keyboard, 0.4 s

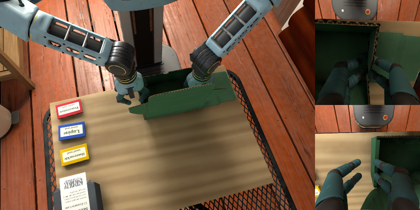R -76 732 352, 7 100 1, 97 -7 22, 25, tips 19 -22 131, 19 20 130, -19 19 130, -19 -22 131. L 146 795 400, 3 100 4, 97 -4 25, 0, tips 17 9 128, 19 -5 128, -19 -7 127, -19 7 128. Base. Camera 1560, 0 92 40, 100 0 0

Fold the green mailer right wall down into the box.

R> r23 s2 z19 thumb 0 -3 0 index 0 9 1 middle 0 9 0 ring 0 -4 0 L> r3 s1 z5 thumb 0 11 3 index 0 -13 4 middle 0 -16 5 ring 0 17 6
